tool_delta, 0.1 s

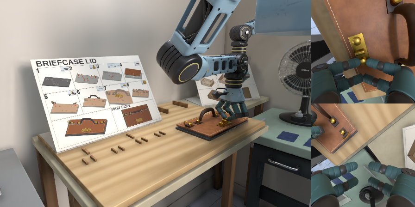R 360 165 948, 0 100 0, -6 0 100, 19, tips 19 -17 109, 19 18 109, -19 18 109, -19 -18 109. L 282 276 763, 0 100 0, -40 0 92, 9, tips 19 13 108, 19 -13 108, -19 -6 108, -19 6 108. Base. Camera 314, 0 26 97, 100 1 0

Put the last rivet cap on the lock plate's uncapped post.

R500500500500500500501t500500500i500500500m500499500r500500500 L500501505500500500491t500498499i500504497m500504497r500496497 B500500500
